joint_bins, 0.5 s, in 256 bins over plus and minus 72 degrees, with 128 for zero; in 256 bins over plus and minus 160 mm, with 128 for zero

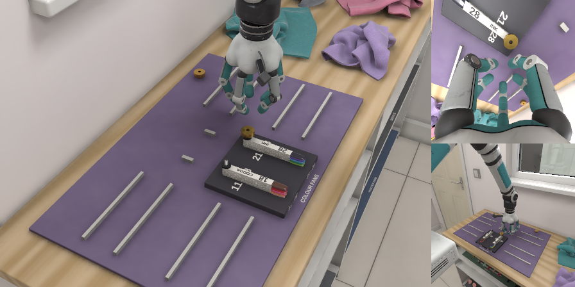R joints 11 43 106 0 31 14, 562 -96 92, 0 0 -100, 91 -42 0, 40, tips 0 -28 146, 26 -9 147, 16 22 147, -16 23 146, -27 -9 147. Torso joints 753. Base. Camera 301 686 713, 30 -68 -67, -92 -40 1

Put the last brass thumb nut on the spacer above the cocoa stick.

134 139 105 129 140 38 65 128 128 128 128 128 128 128 128 128 128 128 128 128 128 128 128 128 128 128
